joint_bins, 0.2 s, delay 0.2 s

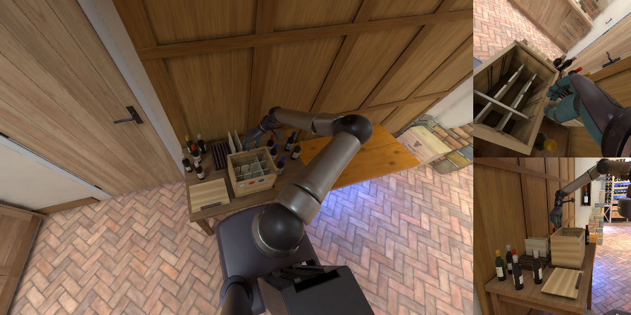R joints 58 74 57 83 -25 58 -98, 523 -94 249, 1 0 -100, 0 100 0, 20, tips 15 29 124, 24 65 125, 6 65 125, -10 40 66, -22 40 59. Torso joints 878. Base. Camera 11 133 991, 53 -14 -84, -26 -97 0

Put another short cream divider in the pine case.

104 143 126 93 128 136 127 55 128 128 128 128 128 128 128 128 128 128 128 128 128 128 128 128 128 128 128
